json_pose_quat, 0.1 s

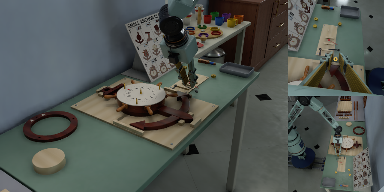R 785 -231 65, 0 -47 -88, -100 0 0, 27. Base. Camera 175 898 657, 53 -71 -46, -80 -60 -1
{"arm": {"position": [0.785, -0.231, 0.065], "rotation": [0.170, 0.685, -0.688, 0.172], "gripper": 0.027}, "base": [0.000, 0.000, 0.000]}

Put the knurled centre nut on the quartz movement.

{"arm": {"position": [0.784, -0.232, 0.059]}}
